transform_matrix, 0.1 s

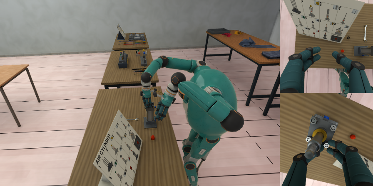R 433 122 184, 1 -1 -100, -56 83 -1, 7, tips 0 -14 145, 12 12 147, -12 8 147. L 332 422 336, 42 8 -91, 16 -99 -2, 30, tips 0 24 146, 12 -23 147, -12 -23 147. Base. Camera 286 1203 940, 15 -85 -51, -99 -15 -3
right matrix: -0.831 -0.556 0.008 0.433 -0.556 0.831 -0.008 0.122 -0.003 -0.011 -1.000 0.184; gripper: 0.007; thumb: 0.000 -0.014 0.145; index: 0.012 0.012 0.147; middle: -0.012 0.008 0.147
left matrix: 0.895 0.163 0.416 0.332 0.141 -0.986 0.083 0.422 0.424 -0.016 -0.906 0.336; gripper: 0.030; thumb: 0.000 0.024 0.146; index: 0.012 -0.023 0.147; middle: -0.012 -0.023 0.147
base: 0.000 0.000 0.000

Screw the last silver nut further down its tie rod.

right matrix: -0.831 -0.556 0.009 0.433 -0.556 0.831 -0.008 0.122 -0.003 -0.012 -1.000 0.185; gripper: 0.000; thumb: 0.000 0.005 0.136; index: 0.012 -0.004 0.140; middle: -0.012 -0.005 0.140
left matrix: 0.894 0.163 0.418 0.332 0.141 -0.986 0.084 0.422 0.426 -0.016 -0.905 0.336; thumb: 0.000 0.025 0.146
